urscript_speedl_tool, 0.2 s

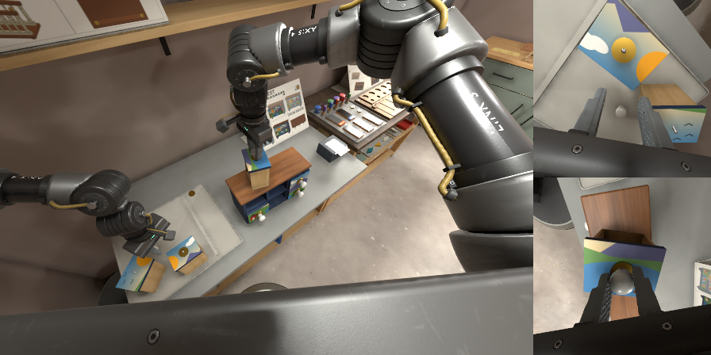R -36 427 413, 0 100 1, -62 -1 79, 26. L -339 617 179, 0 100 0, -40 1 -92, 40. Base. Camera 796, 0 81 59, 100 0 0

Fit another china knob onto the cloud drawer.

speedl(in_tool([0.001, 0.005, 0.000, 0.00, -0.02, 2.16]), a=5) # right
rq_move(254) # right
speedl(in_tool([-0.181, 0.018, 0.084, 0.00, 0.00, -1.95]), a=5) # left
rq_move(163) # left
set_base([0.000, 0.000, 0.00])
